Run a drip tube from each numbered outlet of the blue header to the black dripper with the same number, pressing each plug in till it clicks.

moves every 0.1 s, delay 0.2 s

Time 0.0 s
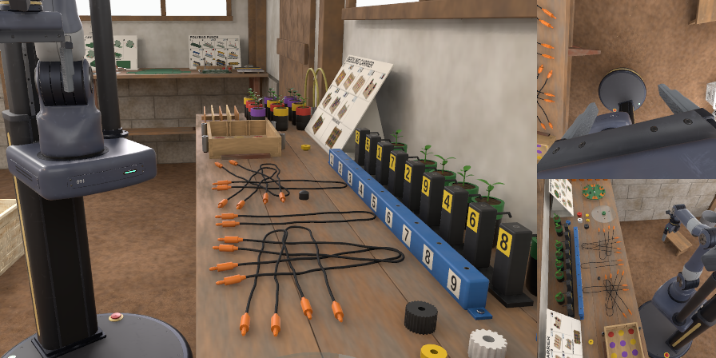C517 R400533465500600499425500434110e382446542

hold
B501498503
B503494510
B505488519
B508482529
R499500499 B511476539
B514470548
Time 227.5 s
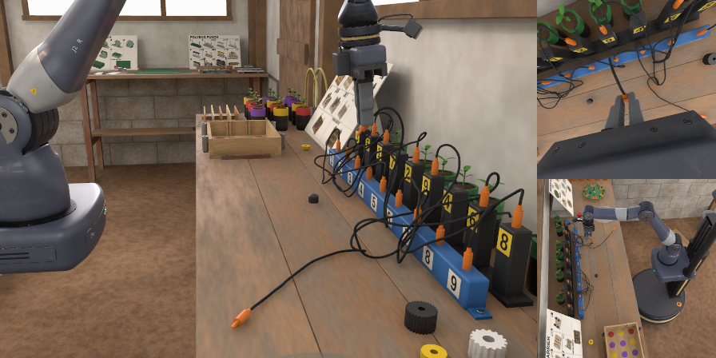C517 R543544466516599502514500401011e450477467

R542498486503500480500
R541501486503501480500
R538509487503501481500
R535518489502500481500
R523528493502500485500
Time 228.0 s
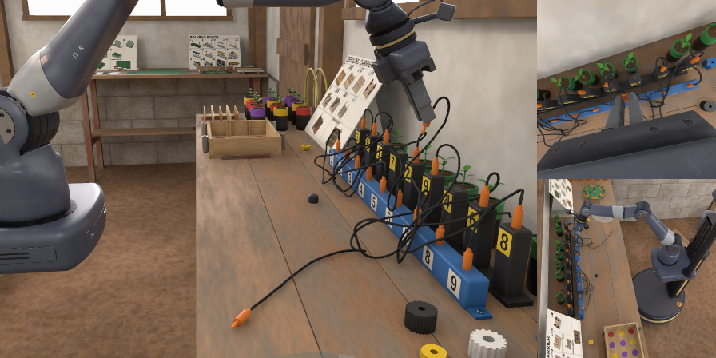C517 R566541458549587507514500401011e454482463

R511536497502500489500
R503534499501500493500
R500528500500500496500
R499517500500500497500
R499509500
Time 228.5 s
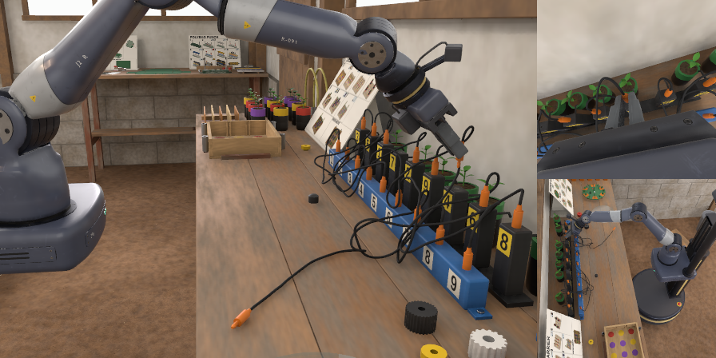C517 R578556454568572510514500401011e458487460

R499503500
hold
hold
hold
hold
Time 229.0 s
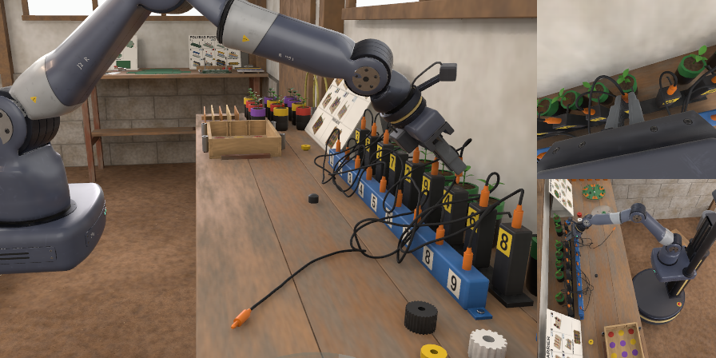C517 R578561454570571510514500401011e459488460

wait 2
R499503500
R499506500
R499507500
R499505500
R498506500
R498508500
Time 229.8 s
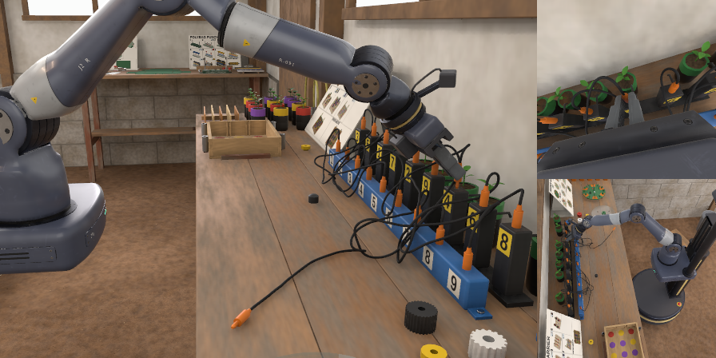C517 R578564455570571510514500401011e460489460

R498511500
R498513500
R497516500
R497517500
R499507500
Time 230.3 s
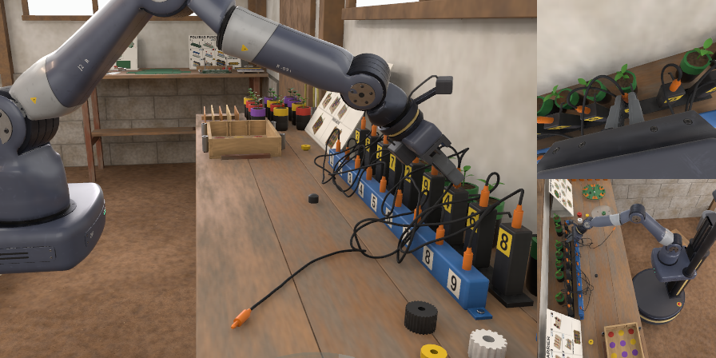C517 R578566455572569510514499401011e460490459

R499499500
R499498500
hold
hold
R499497500
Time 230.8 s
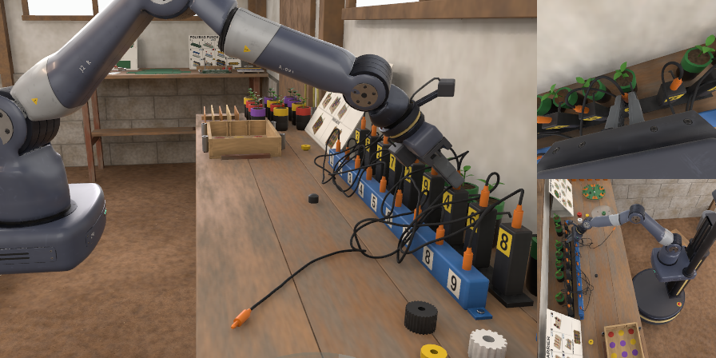C517 R578567454570571510514500401011e461490459

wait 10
R499499500500500500500
hold
hold
hold
hold
hold
hold
hold
R499499500500500500511
hold
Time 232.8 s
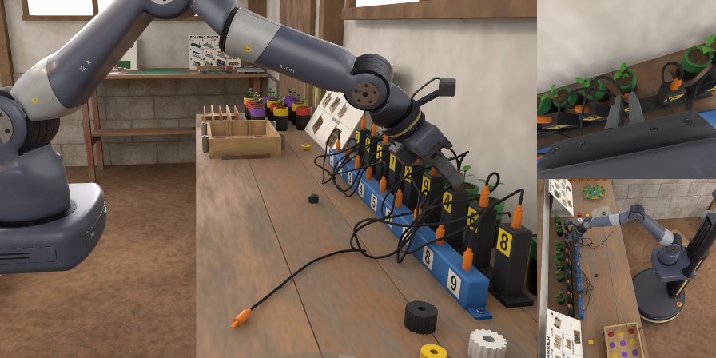C517 R578567455570571510514500401011e461491459

hold
hold
R497497499
R489488498501500499500
R479479496500500500500
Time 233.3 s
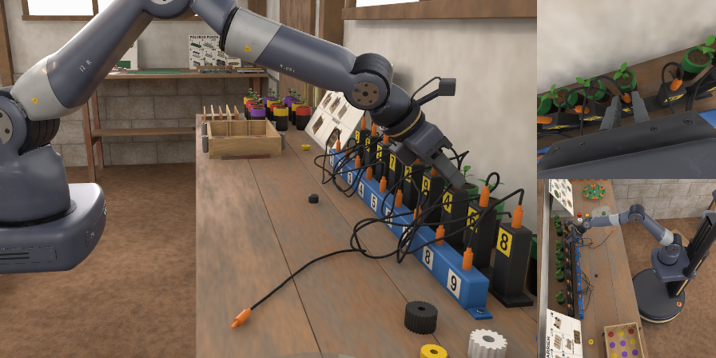C517 R578567455570571510514500401022e461491460

R470478492499497504500
R466485488499494509500
R468493484498492513500
R470500483497490516500
R470503482496489517500
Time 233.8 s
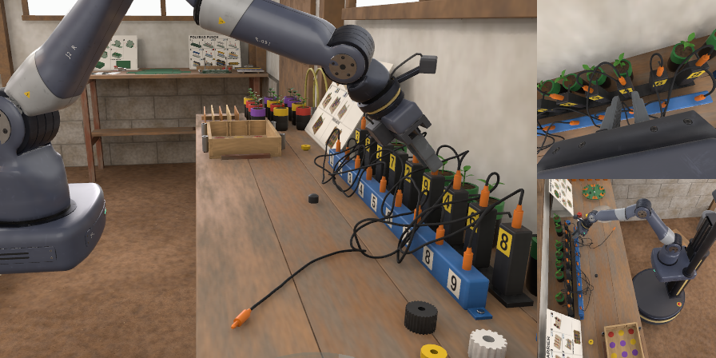C517 R564559450563577513520500402022e452481458

R471503482495490516500
R471503482494490516500
R471503482494490516500
R471504481493490516500
R470504481492490516500
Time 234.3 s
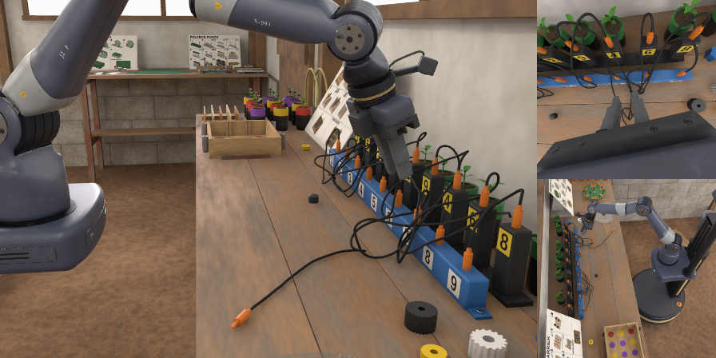C517 R549560441535592514538500407022e451480453

R471505482492490515500
R471506482492489515500
R471507482491490514500
R471508482490490514500
R471509482490490513500
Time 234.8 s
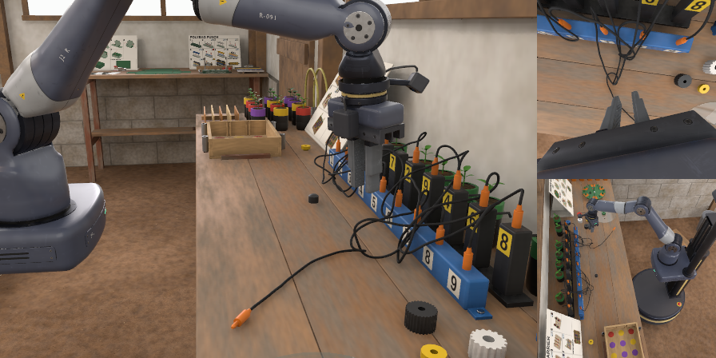C517 R534563431506600504555500417022e452482451

R472511482490490513500
R472512482489490513500
R472513483488490512500
R472514483488490511500
R472516483488490511500
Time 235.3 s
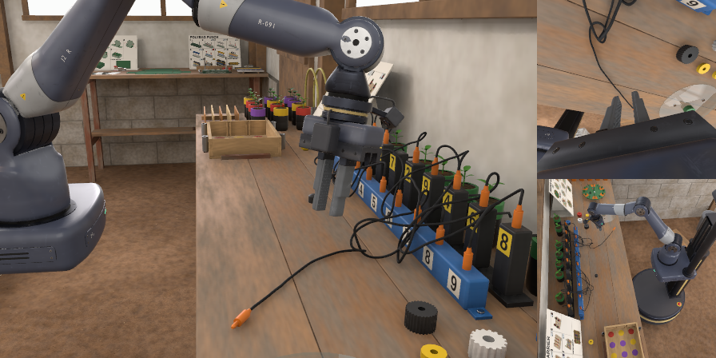C517 R519570421483597483570500429022e452483451

R472518482488490511500
R473518482487490510500
R473518483486490509500
R473518484486490508500
R476515486488491507500
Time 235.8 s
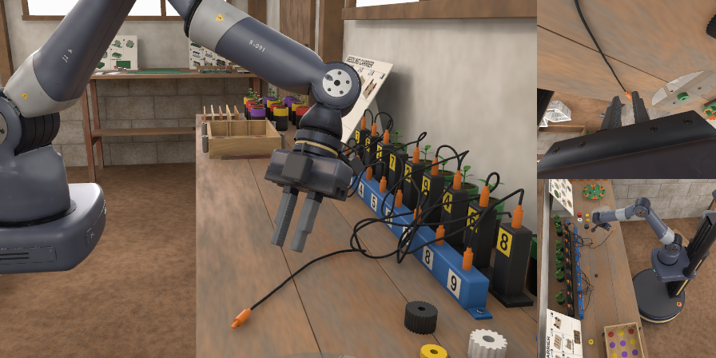C517 R504579411470585457582500443022e453483453

R480512488490493506500
R486509491493495504500
R491505495496497502500
R495502498498499501500
hold
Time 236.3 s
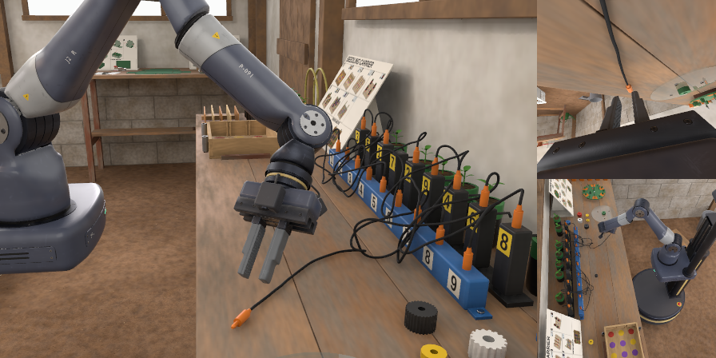C517 R494586404469572438589500455022e454484454

hold
hold
hold
R497502493
R496506485
R495509481
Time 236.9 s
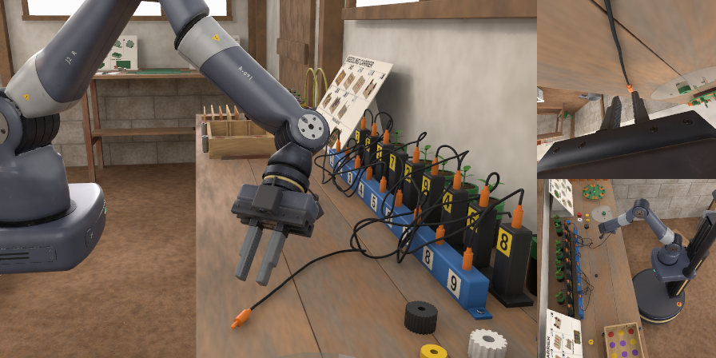C517 R493587404469571437590500455022e454484454

R495511481499500500500
R495511487
R498511494
R499508498
R499507499
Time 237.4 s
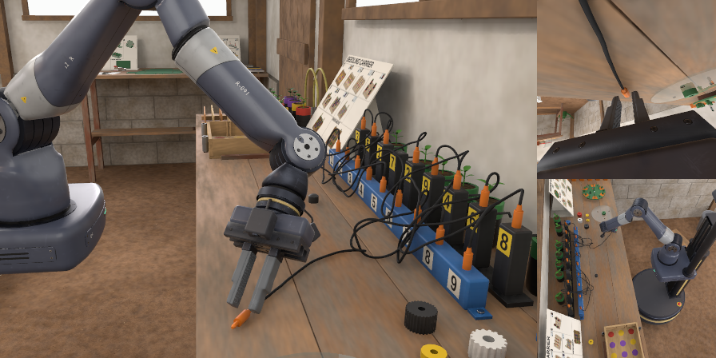C517 R491593395469571437589500455022e456487449

R499504500
R500502501
R499502501501500500479
hold
hold
